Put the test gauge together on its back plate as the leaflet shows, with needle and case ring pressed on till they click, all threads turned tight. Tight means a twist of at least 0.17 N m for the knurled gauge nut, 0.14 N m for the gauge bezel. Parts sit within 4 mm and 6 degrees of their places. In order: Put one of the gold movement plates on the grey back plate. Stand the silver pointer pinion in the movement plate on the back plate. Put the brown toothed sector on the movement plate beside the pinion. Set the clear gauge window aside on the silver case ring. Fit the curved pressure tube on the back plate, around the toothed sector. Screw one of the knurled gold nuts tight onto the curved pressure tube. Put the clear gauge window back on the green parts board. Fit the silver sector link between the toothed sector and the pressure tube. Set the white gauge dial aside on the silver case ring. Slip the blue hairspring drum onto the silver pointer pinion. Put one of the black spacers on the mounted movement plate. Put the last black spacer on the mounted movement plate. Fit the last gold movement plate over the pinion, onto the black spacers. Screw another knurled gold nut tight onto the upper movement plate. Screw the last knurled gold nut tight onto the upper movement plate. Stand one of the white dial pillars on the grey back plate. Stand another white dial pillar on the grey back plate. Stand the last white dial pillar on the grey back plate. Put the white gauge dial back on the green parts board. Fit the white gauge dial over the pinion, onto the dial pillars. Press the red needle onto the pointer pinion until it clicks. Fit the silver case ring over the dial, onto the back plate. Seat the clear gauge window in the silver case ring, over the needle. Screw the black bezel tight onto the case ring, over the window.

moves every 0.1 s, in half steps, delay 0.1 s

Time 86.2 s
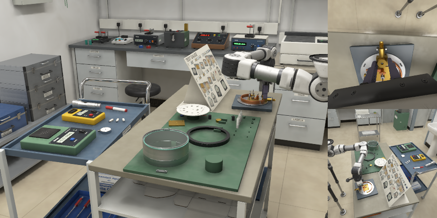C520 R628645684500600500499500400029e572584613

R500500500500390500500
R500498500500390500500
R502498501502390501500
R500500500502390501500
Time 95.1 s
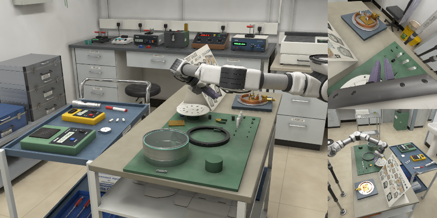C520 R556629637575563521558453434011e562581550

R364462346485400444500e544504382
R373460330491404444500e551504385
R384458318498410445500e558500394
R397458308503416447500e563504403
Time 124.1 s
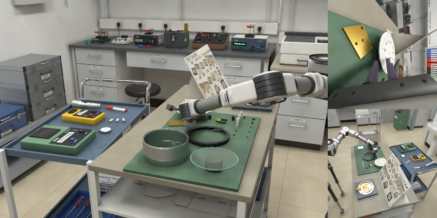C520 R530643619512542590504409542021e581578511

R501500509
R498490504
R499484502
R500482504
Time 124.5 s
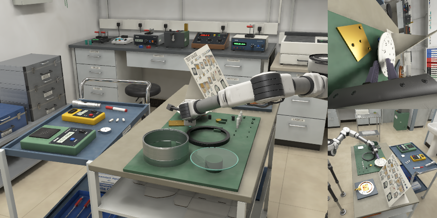C520 R530643622512542590504409542021e580578512

R502480505
R501478507
R501478507
R501478507
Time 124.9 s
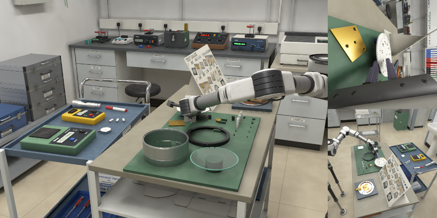C520 R530639623512542590504409542021e581576512

R500478504498500499500
R500480504
R501486503
hold
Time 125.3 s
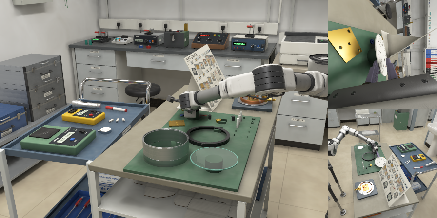C520 R530635624512543589504410543021e581572513

hold
R500500500500500500479
hold
hold
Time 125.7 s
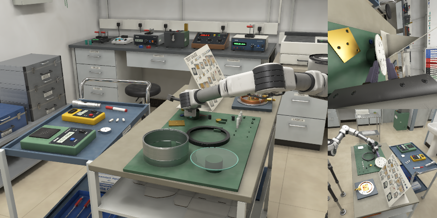C520 R530634624512543589504410543021e581572513

hold
hold
hold
R500500500502500501500
R500498500507500499500
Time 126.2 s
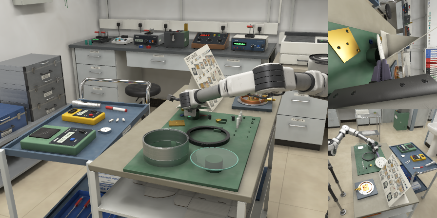C520 R530634624512543589504410543002e581572513

R499494497513500499500
R498490495522500499500e504548480
R498486495529500497500
R500482496535500495500
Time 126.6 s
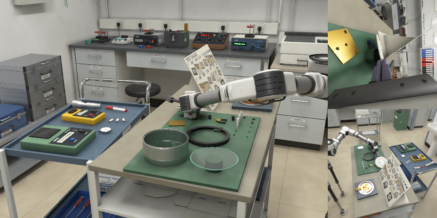C520 R530633624512535593504406535002e582577510

R499478493537500494500
R499470491537500494500
R499454491535500495500
R500428496522500499500
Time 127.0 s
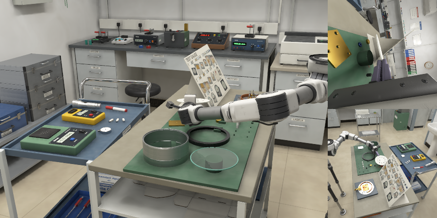C520 R530629623513511599500401511002e584594505

R499404493509498499500
R497400472500496500500e522438479
R492416447498492499500e537432470
R485450418498488499500
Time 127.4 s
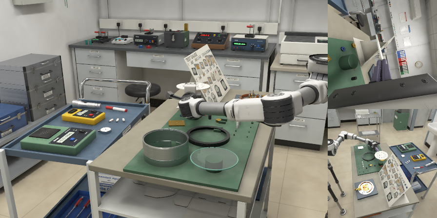C520 R530612620511502599499400502002e588591502

R482482401496486498500
R477496390496484500500
R477502390497484501500
R477502390498484499500e553488468
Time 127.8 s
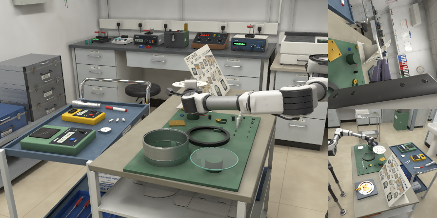C520 R526605601501505600499400505002e599583493

R477502390498482499500
R476500389498482499500
R477500390500484500500
R477500390502484501500e538502482
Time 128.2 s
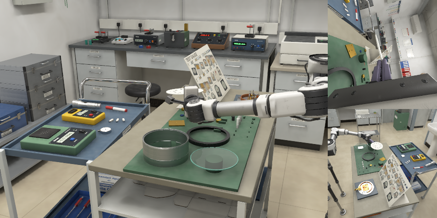C520 R521606577489507599498400507002e610581487

R477500390502482501500e538502483
R478498388502482501500e530504487
R478500388504482502500e527512488
R477500390504482502500e522514490
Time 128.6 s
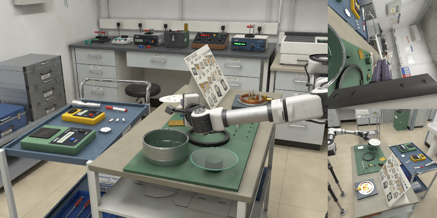C520 R517606554477506597497400506002e617582484

R477500390504484502500e518516493
R479504391506484502500e509518495
R479518395506484501500e500532496
R484550421506488501500e496544498
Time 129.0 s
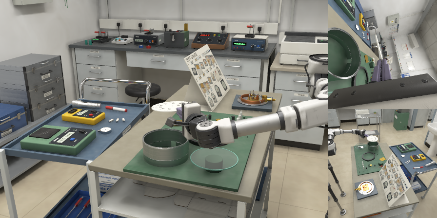C520 R512606531465504594498400503002e621585482

R489580450504492502500
R494592478
R497586492
R497568501
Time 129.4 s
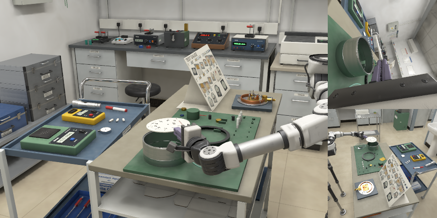C520 R510620519460501591498400500002e619595482

R499550502
R500524500
R502508501
hold
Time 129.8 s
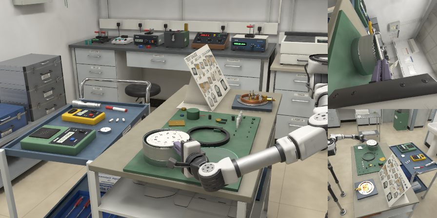C520 R510631519460501592498400501002e618602483

hold
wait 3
R501500498
R503500493
R506502492
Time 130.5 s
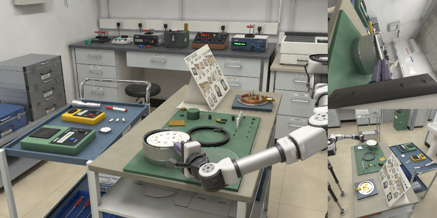C520 R510632519460502592498400501002e618602483

R507502490
R506504492
R504506495
R501508498
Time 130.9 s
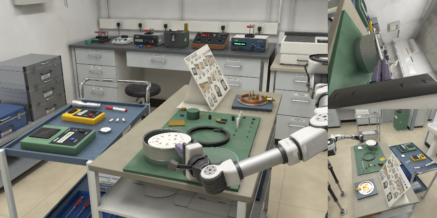C520 R511632517460502592498400501002e618602483

R500510500
R500510500
R499508502
R500506500
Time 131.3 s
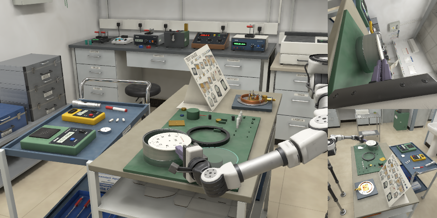C520 R511634517460501591498400500002e618604483

R500508500
hold
R500500500500500500500
hold
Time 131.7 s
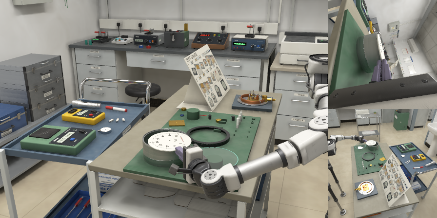C520 R511635517460501591499400500002e618605483

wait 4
R500500500501500498510
R500500500501500498509
hold
hold
hold
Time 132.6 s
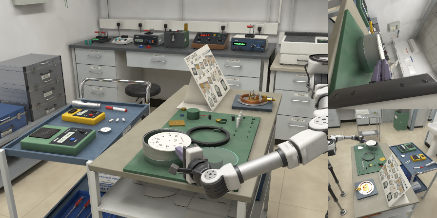C520 R511635517460501591498400500002e618605483

hold
hold
R506500487
R516500468
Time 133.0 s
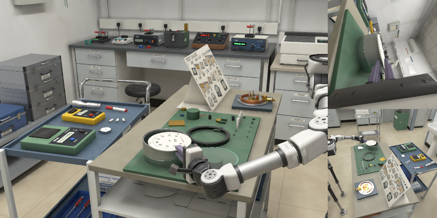C520 R511635517460501592498400500012e618605483

R517480460498500499500
R512448466497500501520
R507432503486502513500
R504444552466502529500
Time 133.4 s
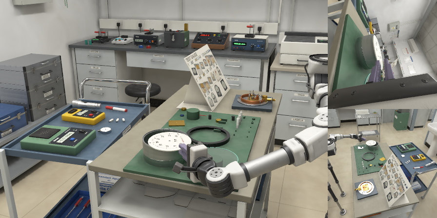C520 R514628510459502591499400502011e620602482

R501468590449506543500e528438490
R502492607440512553500e519446495
R502510612437516556500e506448501
R504514613437520556500
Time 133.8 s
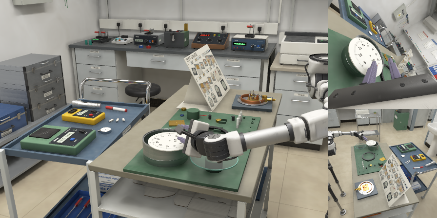C520 R515623529461523589531412536031e625591480

R504512613438526554500
R504512613439532552500
R504514613439536550500
R505514611440540548500
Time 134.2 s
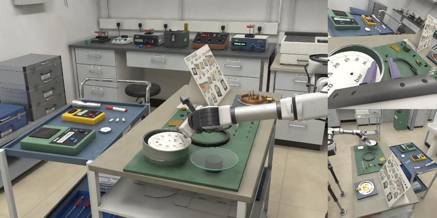C520 R515626552465547581568454557031e623580482

R506510609442544545500e441418546
R506510609443548541500e434416559
R506510609444552539500e429444559
R506510609446556535500e424480555
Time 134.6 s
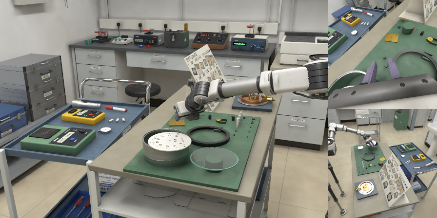C520 R516628575471568567592501539031e611565491

R506508609447560532500e416506553
R506508607448562530500e408520563
R504508606450564526500e407508580
R504508606452568521500e407510595
